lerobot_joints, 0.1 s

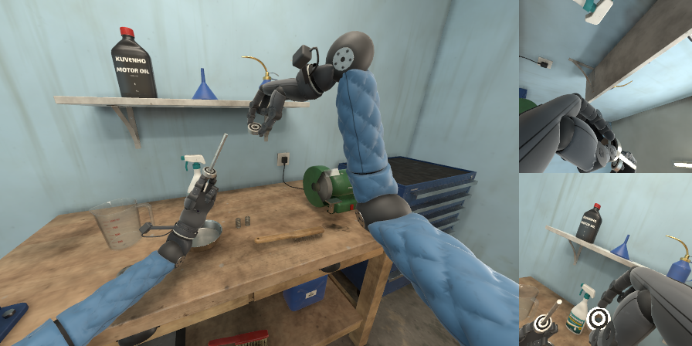R joints 95 24 -19 95 53 -99 32, 599 -181 1296, 36 39 -85, 88 17 45, 19, tips 17 19 124, 25 64 125, 6 45 64, -14 42 57. L joints 73 7 -71 59 47 52 160, 641 -44 1156, -27 -32 91, -84 53 -6, 7, tips 17 -35 123, 24 -57 124, 6 -61 124, -14 -43 57. Torso joints 279. Head -20 19. Camera 177 -33 1323, 89 -32 -33, -34 -94 0
{"right_j1.pos": 95.4, "right_j2.pos": 24.0, "right_j3.pos": -18.8, "right_j4.pos": 94.6, "right_j5.pos": 53.5, "right_j6.pos": -98.9, "right_j7.pos": 31.9, "right_grip.pos": 20, "right_thumb_x.pos": 17.4, "right_thumb_y.pos": 19.0, "right_thumb_z.pos": 123.6, "right_index_x.pos": 25.1, "right_index_y.pos": 64.5, "right_index_z.pos": 125.2, "right_middle_x.pos": 5.6, "right_middle_y.pos": 45.3, "right_middle_z.pos": 63.8, "right_ring_x.pos": -13.5, "right_ring_y.pos": 42.4, "right_ring_z.pos": 56.8, "left_j1.pos": 72.9, "left_j2.pos": 7.2, "left_j3.pos": -70.6, "left_j4.pos": 58.8, "left_j5.pos": 47.0, "left_j6.pos": 52.1, "left_j7.pos": 160.3, "left_grip.pos": 7, "left_thumb_x.pos": 17.1, "left_thumb_y.pos": -35.2, "left_thumb_z.pos": 123.0, "left_index_x.pos": 24.4, "left_index_y.pos": -56.9, "left_index_z.pos": 124.2, "left_middle_x.pos": 5.6, "left_middle_y.pos": -60.7, "left_middle_z.pos": 123.9, "left_ring_x.pos": -13.6, "left_ring_y.pos": -43.0, "left_ring_z.pos": 56.6, "t1.pos": 278.8, "pan.pos": -20.0, "tilt.pos": 18.9}

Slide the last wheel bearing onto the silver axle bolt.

{"right_j1.pos": 97.1, "right_j2.pos": 20.7, "right_j3.pos": -19.5, "right_j4.pos": 92.2, "right_j5.pos": 53.9, "right_j6.pos": -98.3, "right_j7.pos": 33.0, "right_grip.pos": 4, "right_thumb_x.pos": 19.2, "right_thumb_y.pos": 31.0, "right_thumb_z.pos": 121.6, "right_index_x.pos": 24.1, "right_index_y.pos": 53.5, "right_index_z.pos": 122.0, "right_middle_x.pos": 5.6, "right_middle_y.pos": 45.4, "right_middle_z.pos": 63.7, "right_ring_x.pos": -13.5, "right_ring_y.pos": 42.4, "right_ring_z.pos": 56.7, "left_j1.pos": 72.9, "left_j2.pos": 7.2, "left_j3.pos": -70.5, "left_j4.pos": 59.0, "left_j5.pos": 47.1, "left_j6.pos": 52.0, "left_j7.pos": 160.2, "left_grip.pos": 0, "left_thumb_x.pos": 19.0, "left_thumb_y.pos": -56.5, "left_thumb_z.pos": 114.6, "left_index_x.pos": 24.4, "left_index_y.pos": -48.5, "left_index_z.pos": 121.0, "left_middle_x.pos": 5.6, "left_middle_y.pos": -46.7, "left_middle_z.pos": 117.1, "left_ring_x.pos": -13.4, "left_ring_y.pos": -42.3, "left_ring_z.pos": 56.3, "t1.pos": 278.8, "pan.pos": -20.0, "tilt.pos": 18.8}
